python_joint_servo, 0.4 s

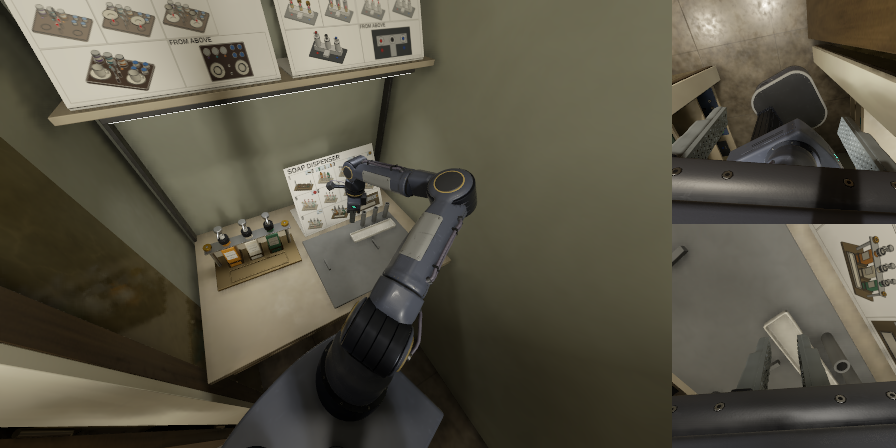R joints 79 48 65 84 -64 74 -47, 407 -536 136, 0 1 -100, 66 -75 -1, 25. L joints 6 -33 -12 112 -26 94 35, 168 384 390, 0 0 -100, 82 -57 0, 110. Torso joints 586. Base. Head -45 48. Camera 26 -57 778, 47 -47 -75, -71 -70 0
right.servo_j([1.373, 0.831, 1.137, 1.459, -1.111, 1.288, -0.817])
right.gripper.move(0.025)
left.servo_j([0.101, -0.582, -0.212, 1.951, -0.449, 1.649, 0.618])
left.gripper.move(0.110)
torso.move(0.586)
base.move(0.000, 0.000, 0.000)
head.move(-0.793, 0.844)

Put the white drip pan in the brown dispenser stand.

right.servo_j([1.548, 0.925, 1.158, 1.337, -1.166, 1.267, -1.427])
left.servo_j([0.101, -0.582, -0.212, 1.953, -0.449, 1.647, 0.619])
